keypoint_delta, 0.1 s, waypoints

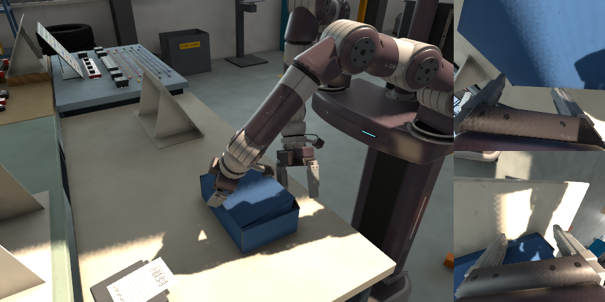R 175 545 674, 5 84 -54, 62 -45 -65, 93. L -41 509 671, -32 81 49, -23 44 -87, 94. Base. Camera 1404, -2 52 86, 100 3 0

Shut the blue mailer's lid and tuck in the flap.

R487455493500502503506497498 L496507474510494548505455524 B500500500
